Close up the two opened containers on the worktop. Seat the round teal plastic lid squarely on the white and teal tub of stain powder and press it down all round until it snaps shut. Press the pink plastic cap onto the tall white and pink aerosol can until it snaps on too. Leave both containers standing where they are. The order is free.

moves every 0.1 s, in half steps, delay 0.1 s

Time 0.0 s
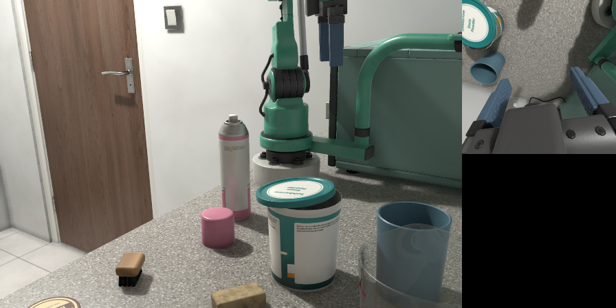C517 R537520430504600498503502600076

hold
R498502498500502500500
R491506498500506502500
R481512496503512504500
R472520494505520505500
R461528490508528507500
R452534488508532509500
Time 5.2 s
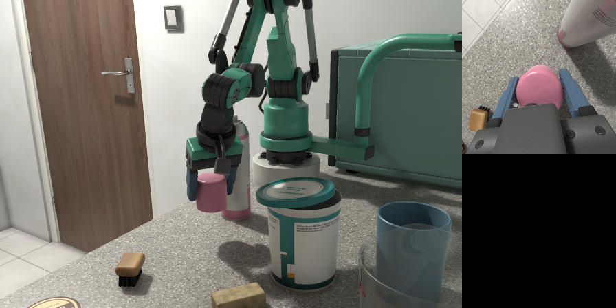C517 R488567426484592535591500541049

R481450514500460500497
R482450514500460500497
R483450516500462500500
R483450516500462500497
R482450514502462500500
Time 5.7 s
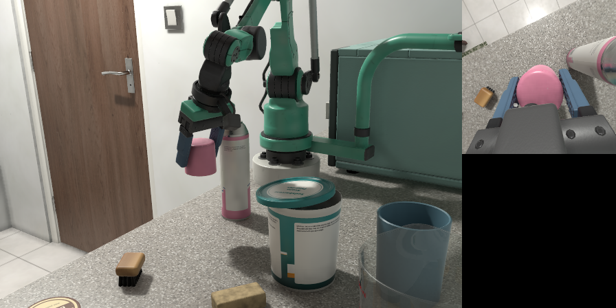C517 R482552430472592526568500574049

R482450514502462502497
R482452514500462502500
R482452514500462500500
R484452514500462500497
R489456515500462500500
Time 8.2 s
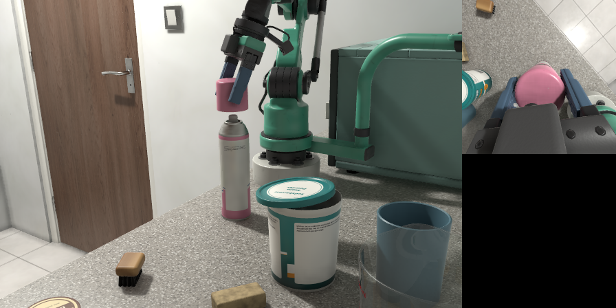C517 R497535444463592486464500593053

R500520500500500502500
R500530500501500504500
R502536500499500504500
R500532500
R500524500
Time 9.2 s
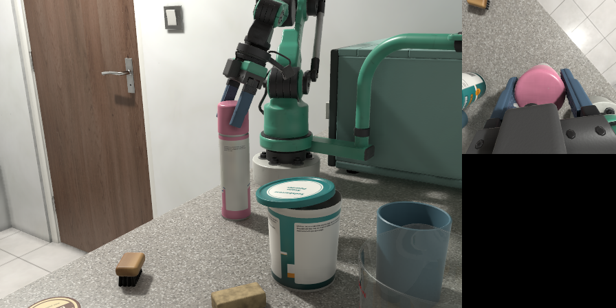C517 R497545444462591486464500593053

R498520498
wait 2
R496522499
R496524499
R496526499
hold
R495526497
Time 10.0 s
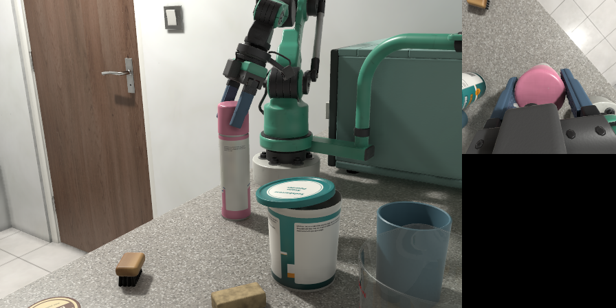C517 R497545444462591486464500593053

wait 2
R498514498
R500502500
R500496500
R498494500
hold
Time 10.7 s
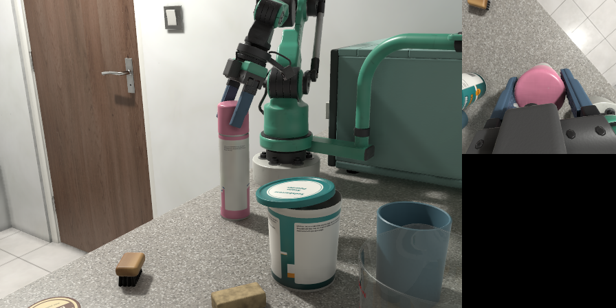C517 R497545444461591485464500593053

hold
hold
R500500500
R500504500500500500523
hold
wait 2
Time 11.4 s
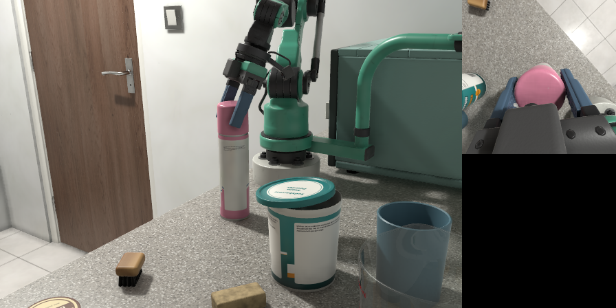C517 R497545444461591485464500593053

hold
hold
hold
hold
hold
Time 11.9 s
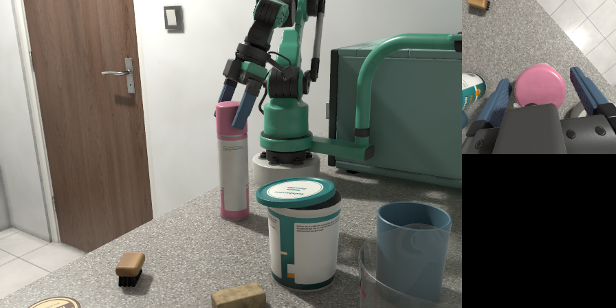C517 R497545444461591485464500593076

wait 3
R502492500
R504480501
R509462502
R513448501500498500500
R517444484500492500500
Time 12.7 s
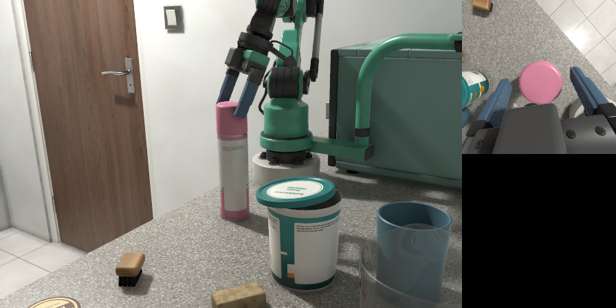C517 R498538444461591485463500593076

R524448460502486500500
R529472433502480498500
R531500416502472498500
R534520407502468498500
R534530407500468498500
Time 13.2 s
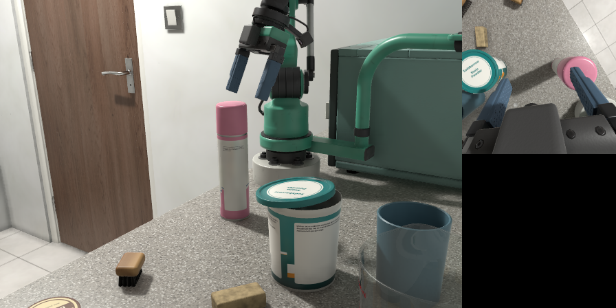C517 R506533426466592479445499583076

R532538409500468498500
R531546414502468498500
R529550416502468498500
R528550420502470498500
R524544431499474496500
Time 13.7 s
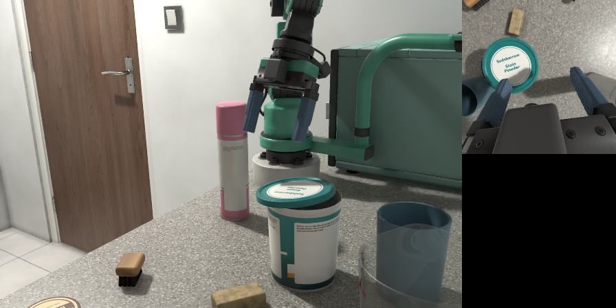C517 R514546401476593472422499563076

R519536447500480498500
R513526463500486498500
R508514478500490498500
R502506491
R502502498
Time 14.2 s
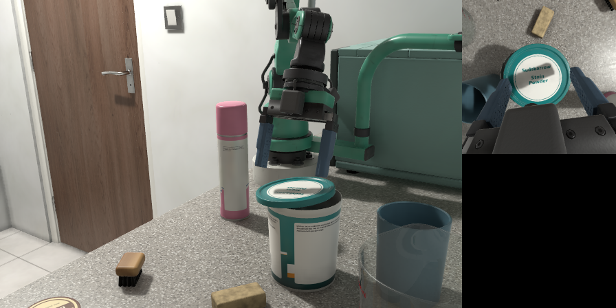C517 R517551394480593469416500555076

R500500500
hold
hold
R500506500
R500512500
R498516500
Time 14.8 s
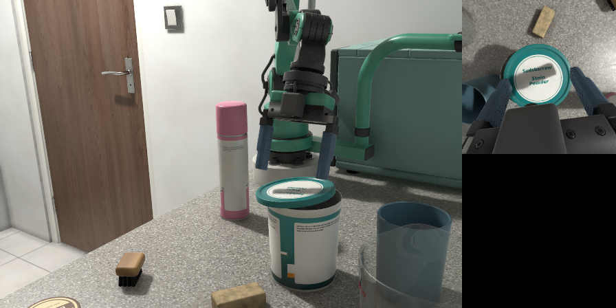C517 R517552394480593469416500555076

R498518500
R500516500
R500512500
R500506500
hold
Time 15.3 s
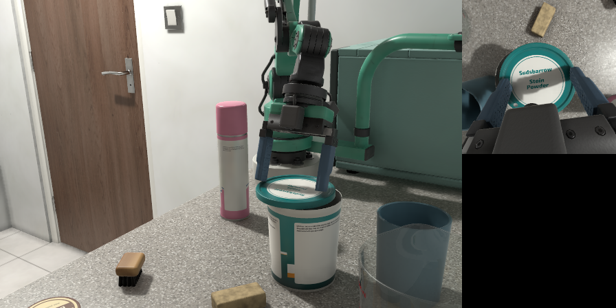C517 R517555394480593469416501555076

hold
R502502498
R504502497
R505500497
R507500494
R507500494
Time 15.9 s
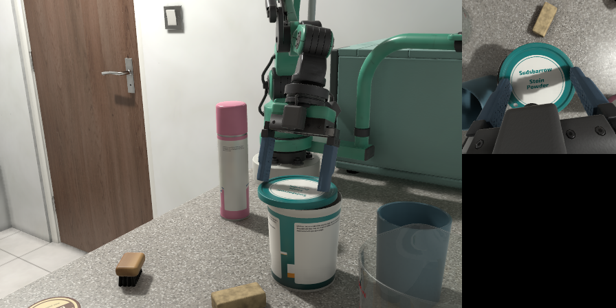C517 R518555394480593469416500555076

R507500494
R507500494
R507500494
R505502497
R505502497
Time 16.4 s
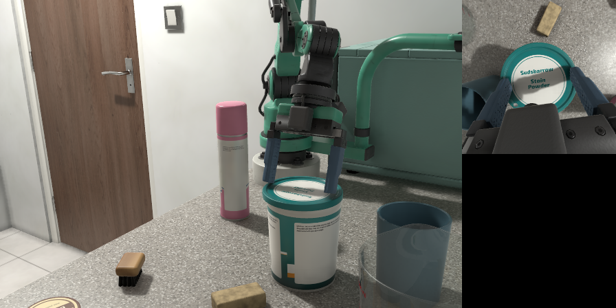C517 R519555392480593469416500555076

hold
R504500497
hold
R504500497
hold
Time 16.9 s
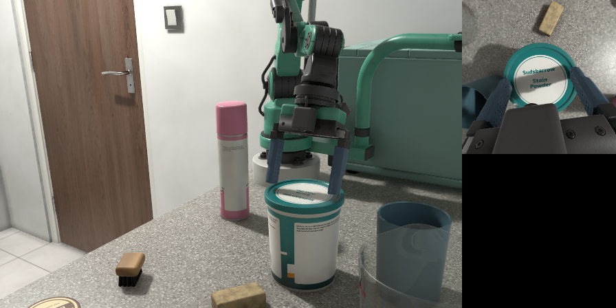C517 R520555392480593469416500555076

R504500497
hold
R502502500
R502502500
hold
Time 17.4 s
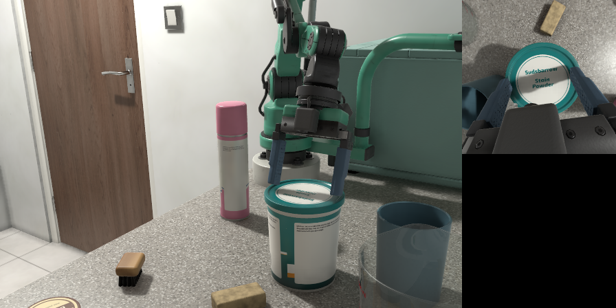C517 R521556391480593469416500555076

hold
hold
R496502503500500502500
R495506505
R495510503
R496514499
